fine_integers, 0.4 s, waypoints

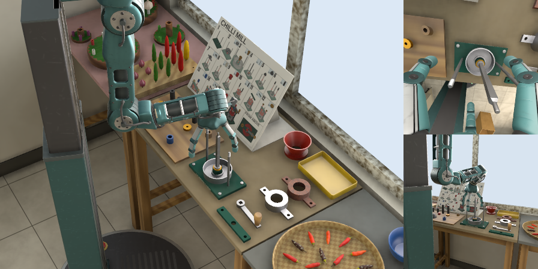R 323 56 135, 2 1 -100, 0 -100 -1, 140, tips 0 -78 153, 68 39 153, -68 39 153. Base. Camera 38 -1448 1590, 12 72 -68, 99 -17 0
32253,5551,13527,-31270,34,-254,14044,0,-7843,15287,6785,3917,15309,-6823,3939,15324,0,0,0

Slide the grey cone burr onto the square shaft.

27525,14187,11297,-31255,-144,-242,11092,0,-6645,15245,5206,3004,15267,-5246,3027,15280,12,0,-4
